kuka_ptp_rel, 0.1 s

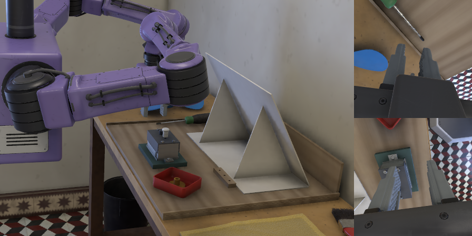R joints 103 18 93 107 -39 -114 33, 378 24 1006, 0 0 -100, -100 -6 0, 40. L joints 132 59 43 96 -43 -95 9, 518 367 956, 0 0 -100, -72 -70 0, 24. Torso joints 710. Base. Camera 29 -1315 1486, 28 90 -34, 96 -27 7

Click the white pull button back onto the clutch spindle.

END
